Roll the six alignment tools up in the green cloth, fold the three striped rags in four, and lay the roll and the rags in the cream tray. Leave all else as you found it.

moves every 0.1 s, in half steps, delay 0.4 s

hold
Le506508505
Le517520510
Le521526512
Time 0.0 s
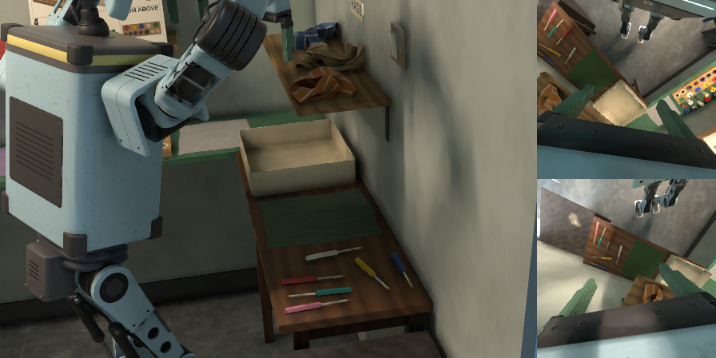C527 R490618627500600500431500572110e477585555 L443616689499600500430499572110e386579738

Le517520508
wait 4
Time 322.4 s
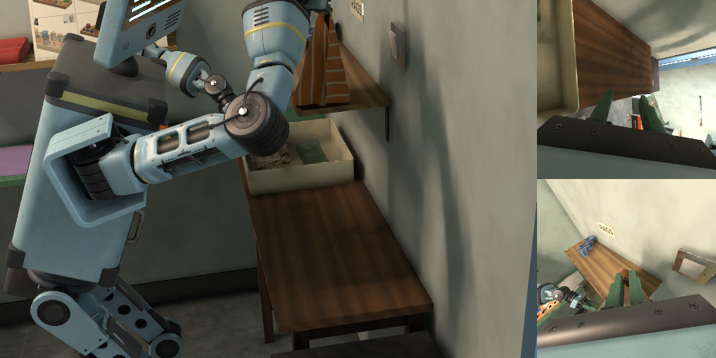C527 R523601650545547576586501449010e484627553 L476707706546555430483428433044e386653780

hold
hold
hold
hold
hold
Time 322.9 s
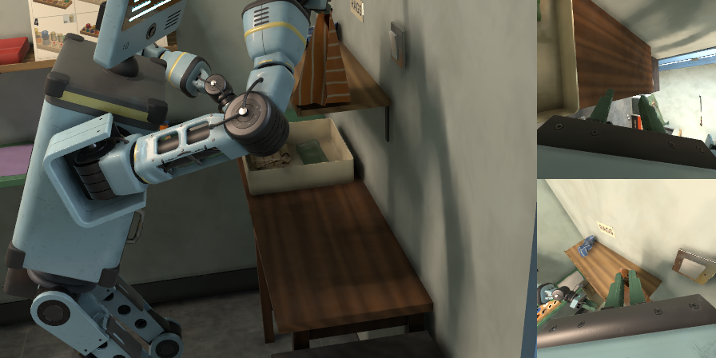C527 R523601650545547576586501449010e484627553 L476707706546555430483428432044e386653780

hold
hold
hold
hold
hold
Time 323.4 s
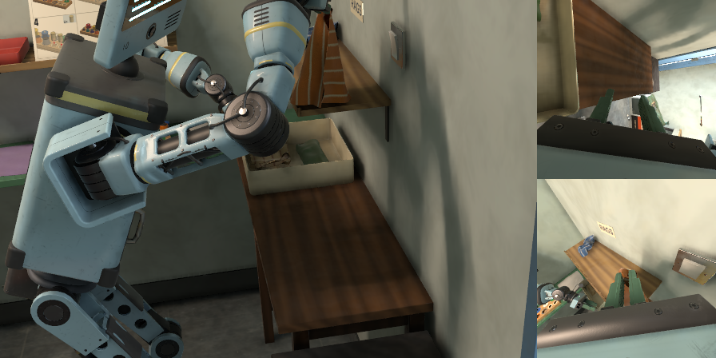C527 R523601650545547576586501449010e484627553 L476707706546555430483428432044e386653780

hold
hold
hold
hold
hold
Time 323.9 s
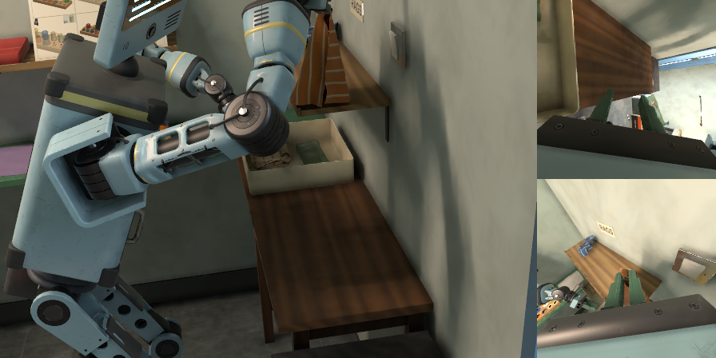C527 R523601650545547576586501449010e484627553 L476707706546555430483428432044e386653780

hold
hold
hold
hold
hold
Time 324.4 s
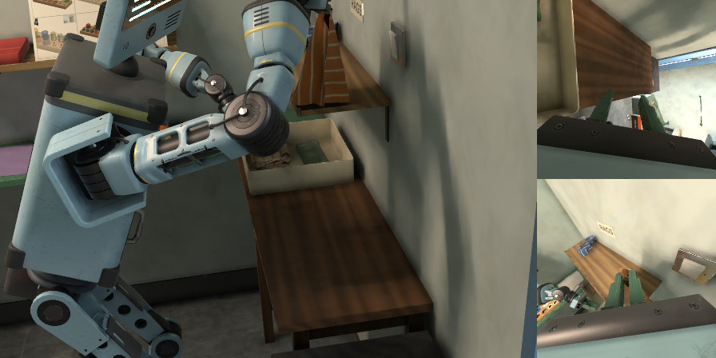C527 R523601650545547576586501449010e484627553 L476707706546555430483428433044e386653780

hold
hold
hold
hold
hold
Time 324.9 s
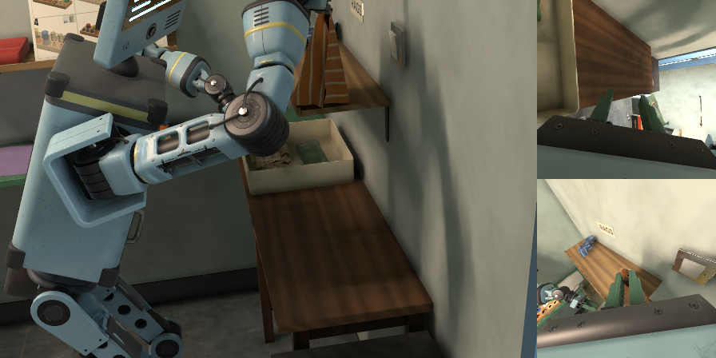C527 R523601650545547576586501449010e484627553 L476707706546555430483428433044e386653780

hold
hold
hold
R498496486498504500500 L500498496498500500500
R491490471498506500500 L501498488496500500500
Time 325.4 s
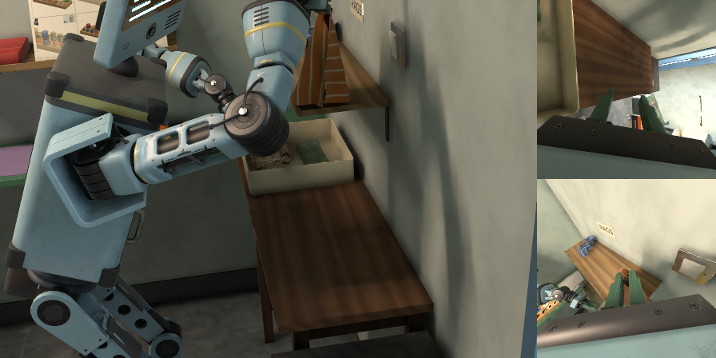C527 R523601650545547576586501449010e484627553 L476707706546555430483428433044e386653780

R485486452498510500500 L502498482494500499500
R482488442498514502500 L500496478494500499500
R481492439498516502500 L501496476494500499500
R478498443498518502500 L503496474494500499500
R476504445496518504500 L503496476494500499500
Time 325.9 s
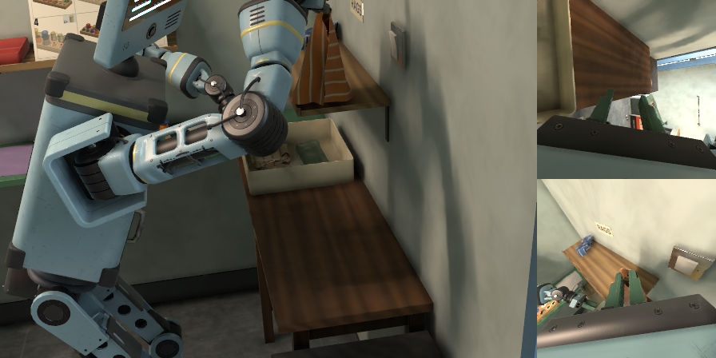C527 R521600645548548574584500445010e483626549 L477707704546553429483426434044e387655780

R472510446496520504500 L501496476494500499500
R470524446496522504500 L501498476494500499500
R468540448495522506500 L501498476494500499500
R469550454495522506500e478504459 L503498476492500499500
R470558464495522506500 L503498476492500499500
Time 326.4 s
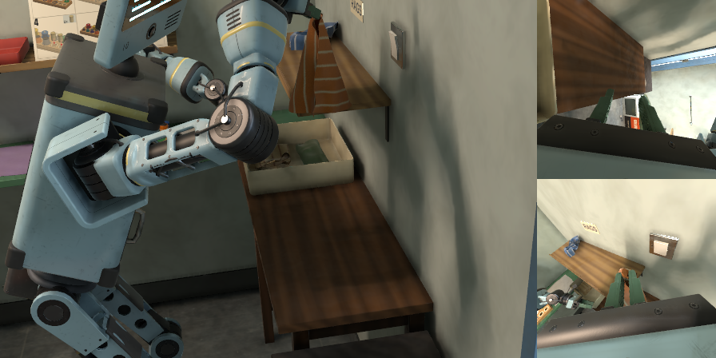C527 R515600629559551563573500432010e478624538 L477706697547548426482423439044e389659780

R474562477495522508500 L501498474494502499500
R477568487495522508500 L501498474494502497500
R483576492495520508500 L503498472492500499500
R485580494495518508500 L503498470490498499500
R489580495497518508500 L503498470492500499500
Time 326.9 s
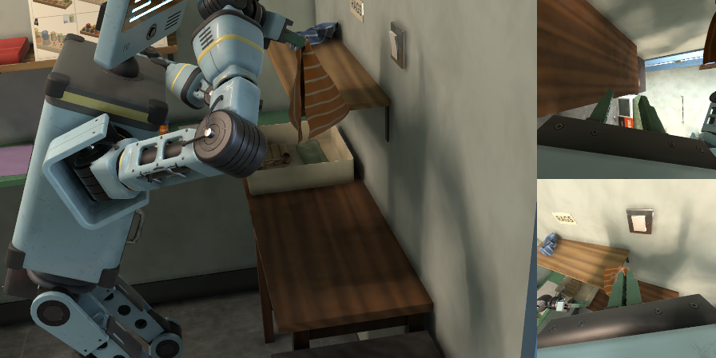C527 R506614618568556547557500418003e473626529 L477705691547543423481419444044e392665779

R490576497497518508500e508514503 L501500470494500499500
R494572501495516508500e509508509 L502498468494500499500
R495566506495512508500 L502498466
R497552508497510508500 L501500472496500500500
R497540506497508508500 L502502480
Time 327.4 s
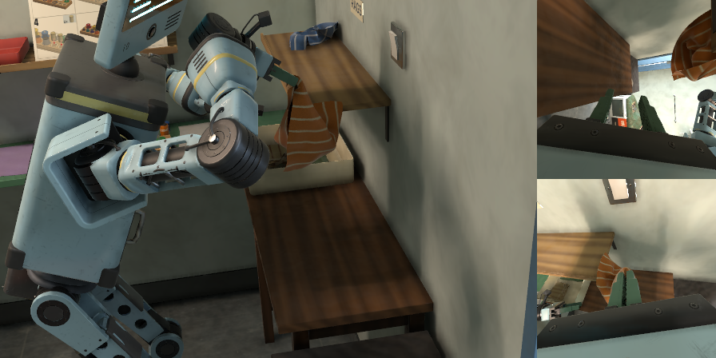C527 R503635616571562532541500409003e475630528 L478705683547537420481416450044e396671778

R498518504 L501500490
hold
hold
hold
hold
